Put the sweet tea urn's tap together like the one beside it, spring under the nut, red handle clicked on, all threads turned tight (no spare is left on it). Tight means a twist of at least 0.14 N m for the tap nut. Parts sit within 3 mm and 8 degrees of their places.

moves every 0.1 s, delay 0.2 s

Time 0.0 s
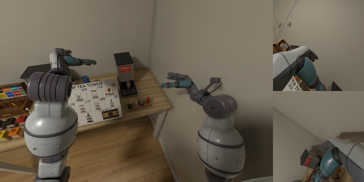C547 R542585354412519544547522586119t521486652i530630654m506630655e583652225 L432557362532534589592511462119t521513652i530370654m506370654e409642252

hold
B500501500
B499503500
B499507500
B498510500
B498514500
B497517500
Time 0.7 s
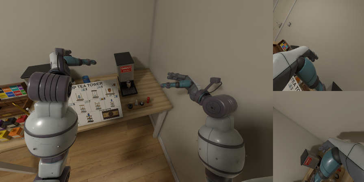C547 R541585354412519543547522586119t521486652i530630654m506630655e582652225 L432557362532534589592511463119t521513652i530370654m506370654e408641251

B497520500
B496523500
B496525500
B496528500
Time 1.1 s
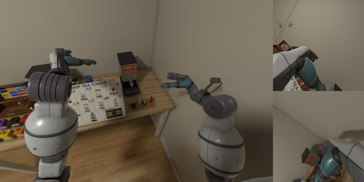C547 R541585354412519543547522586119t521486652i530630654m506630655e581652225 L432557362532534589592511463119t521513652i530370654m506370654e408641251

B495531501
B495533501
B494535500
B494536500
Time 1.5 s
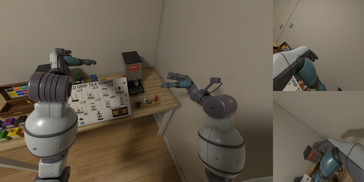C547 R541585354412519543547522586119t521486652i530630654m506630655e582652225 L432557362532534589592511463119t521513652i530370654m506370654e409641252

B494538500
B494539500
B494540500
B493540500
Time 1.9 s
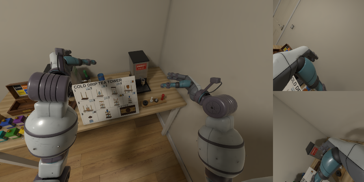C547 R541585354412519543547522586119t521486652i530630654m506630655e580652225 L432557362532534589592511463119t521513652i530370654m506370654e407641251

B493540500
B493541500
B494541501
B494540501
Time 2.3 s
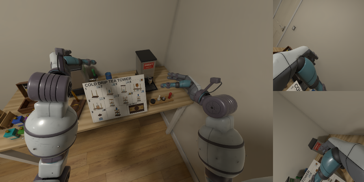C547 R541585354412519543547522586119t521486652i530630654m506630655e582652225 L432557362532534589592511462119t521513652i530370654m506370654e409641252

B494539500
B494538500
B494536500
B494534500
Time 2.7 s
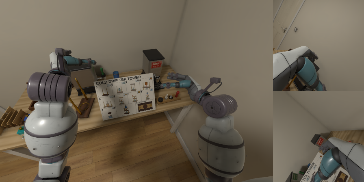C547 R542585354412519543547522586119t521486652i530630654m506630655e583652225 L432557362532534589592511462119t521513652i530370654m506370654e409641252

B494532500
B495531500
B496528500
B496526500
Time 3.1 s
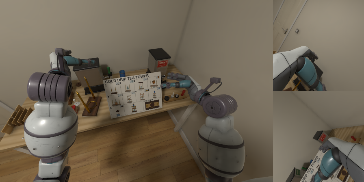C547 R542585354412519543547522586119t521486652i530630654m506630655e581652225 L432557362532534589592511462119t521513652i530370654m506370654e408642251

B496523501
B497520501
B497516500
B498513500
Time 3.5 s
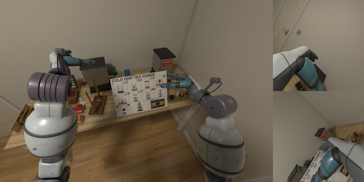C547 R542585354412519543547522586119t521486652i530630654m506630655e583652226 L432557362532534589592511462119t521513652i530370654m506370654e410642252

B498510500
B499507500
hold
hold
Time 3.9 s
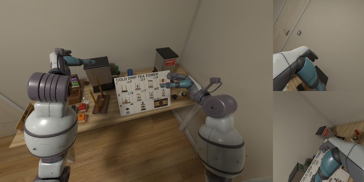C547 R542585354412519544547522586119t521486652i530630654m506630655e583652225 L432557362532534589592511462119t521513652i530370654m506370654e409642252

hold
hold
hold
hold
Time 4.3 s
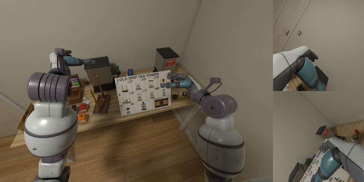C547 R541585354412519543547522586119t521486652i530630654m506630655e582652225 L432557362532534589592511462119t521513652i530370654m506370654e409641252

hold
Ri498500500m500488500
Ri495500500m500458491
Ri493500499m501433464
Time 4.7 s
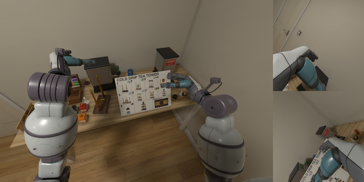C547 R542585354412519543547522586119t521486652i530630654m506628655e583652225 L432557362532534589592511462119t521513652i530370654m506370654e409642252

Ri494500499m503441445
Rm501468454
Rm500491478
Rm501497491
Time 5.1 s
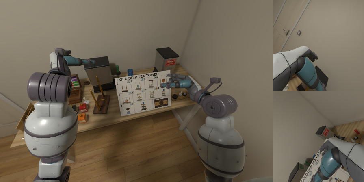C547 R542585354412519543547522586087t521486652i523629653m507559610e583652225 L432557362532534589592511462119t521513652i530370654m506370654e409642252

Rm501499494
Rt500501500i499493502m501500495
R503502498501499498500t500504501i499488502
R508505495502499495500t500507501i500486501
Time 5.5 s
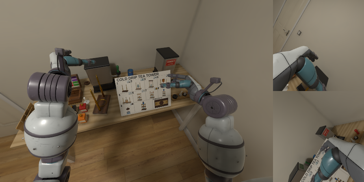C547 R542585354412519543547522586084t521487652i522628653m509554594e583652225 L432557362532534589592511462119t521513652i530370654m506370654e409642252

R518512490504498490500t500509501i500488500
R526517485506496485500t500511501i500490500
R533523482508495481500t500511500i500490500
R536525482509494478500t500511500i500489500
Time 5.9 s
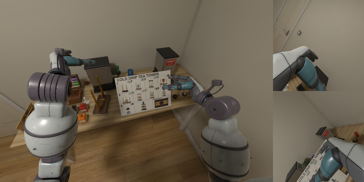C547 R547589351413526542547513587068t522495653i521612654m509554593e593649217 L432557362532534588592511462119t521513652i530370654m506370654e409641251

R536525485510494476500t500511500i500489500
R534523489510493475500t500511500i500489500
R531522493509494475500t500511500i501489500
R529521497509494475500t500510500i501489500
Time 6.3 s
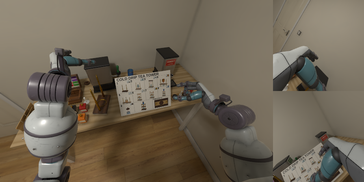C547 R561600344422548540539487591048t522509653i521599654m509554593e612638200 L432557362532534589592511462119t521513652i530370654m506370654e409642252

R526519501510494475500t500510500i501489501
R524518505510493476500t500510500i501489501e530476492
R522516511507490476500t500510500i501495500
R522515516504487477500t500510500i501495500
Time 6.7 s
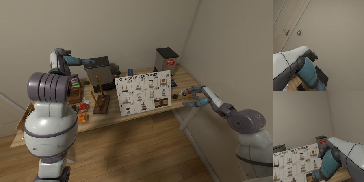C547 R575610344442570543518460590026t522523653i523584655m509554593e626627194 L432557362532534589592511462119t521513652i530370654m506370654e409641252

R520512522502486477500t500511500
R517513526500485478500t500506499i501491498m500500499
R514510531500484478500t500500499i500499500m500500499
R512507535500485478500t500501500m499500500
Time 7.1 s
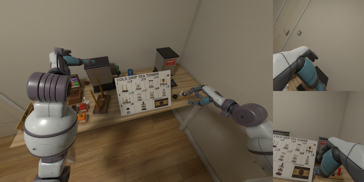C547 R583616350458583537490455589013t522533654i524579655m509554593e647608205 L432557361532534589592511462119t521513652i530370654m506370654e409641252

R509505537500486479500t500505499i500498499m499500500
R508504537500488482500t501516496i502486495m500500497
R507504536500489484500t500502500i500502500m501500500e516460551
R507504533500491486500i499507502e507474544
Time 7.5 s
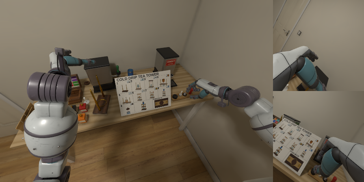C547 R588619365478593530458463583008t522537653i524575654m508554593e661588228 L432557361532534589592511463119t521513652i530370654m506370654e409641252

R507503531501492487500m500500502e495499537
R505504529500492488500e485521533
R504506531500490486500e476533536
R505509536500488483500e468538542
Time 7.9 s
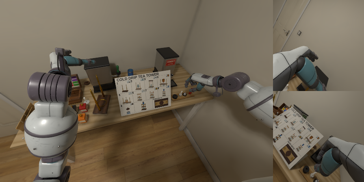C547 R592622380495596528439475575009t522537653i524579655m509555593e660585245 L432557361532534589592511463119t521513652i530370654m506370654e409641252

R505516537500487482500e469530543
R504523532500490485500
R504527523501494491500
R503531512501498496500
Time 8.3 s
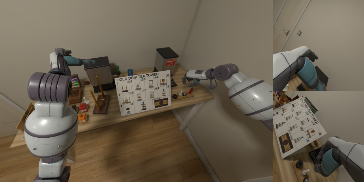C547 R595628394512595529423491563009t522537653i524579655m508555593e649597261 L432557361532534589592511463119t521513652i530370654m506370654e410641252

R502531505
R501525501
R500515501
hold
